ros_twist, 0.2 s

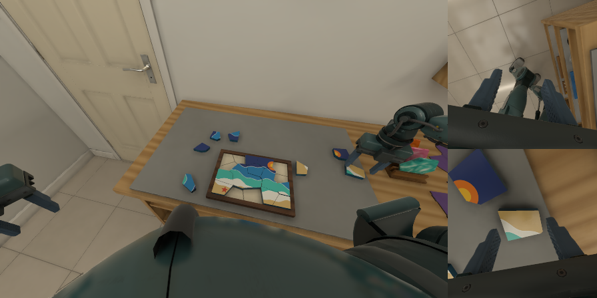R 307 -546 49, 0 0 -100, -62 -78 0, 65. L 304 347 148, 0 0 -100, 53 -85 0, 56. Base. Head -13 48. Camera 106 -18 485, 65 -15 -74, -22 -97 0

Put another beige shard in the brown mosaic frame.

right_twist: {linear: {x: 0.000, y: 0.004, z: -0.046}, angular: {x: 0.00, y: 0.00, z: 0.00}}
right_gripper: {position: 0.065}
left_twist: {linear: {x: 0.000, y: 0.000, z: 0.000}, angular: {x: 0.00, y: 0.00, z: 0.00}}
left_gripper: {position: 0.056}
cmd_vel: {linear: {x: 0.000, y: 0.000}, angular: {z: 0.00}}
head: {pan: 0.00, tilt: 0.00}
